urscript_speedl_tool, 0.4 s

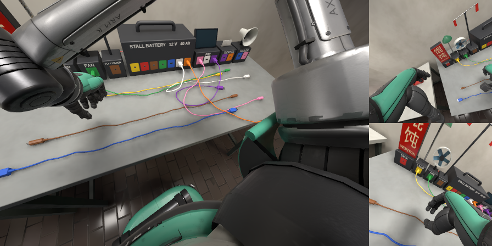R -224 278 212, -10 99 2, -25 -5 97, 19, tips 15 30 124, 23 63 125, 6 64 125, -10 40 66, -22 39 59. L -396 -52 43, 0 100 0, 56 0 -83, 96, tips 15 12 123, 21 -106 124, 4 -106 125, -13 -107 122, -28 -104 102. Base. Head -34 46. Camera 388, 10 82 56, 99 -12 0

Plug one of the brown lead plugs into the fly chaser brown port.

speedl(in_tool([0.001, 0.000, 0.000, 0.00, 0.00, 0.00]), a=5) # right
rq_move(204) # right
set_thumb([0.000, 0.000, 0.000]) # right
set_index([0.000, 0.000, 0.000]) # right
set_middle([0.000, 0.000, 0.000]) # right
set_ring([0.000, 0.000, 0.000]) # right
set_little([0.000, 0.000, 0.000]) # right
speedl(in_tool([-0.001, 0.000, 0.000, 0.00, 0.00, 0.00]), a=5) # left
rq_move(0) # left
set_thumb([0.000, 0.000, 0.000]) # left
set_index([0.000, 0.000, 0.000]) # left
set_middle([0.000, 0.000, 0.000]) # left
set_ring([0.000, 0.000, 0.000]) # left
set_little([0.000, 0.000, 0.000]) # left
set_base([0.044, 0.262, 0.007])
set_head([0.00, 0.00])
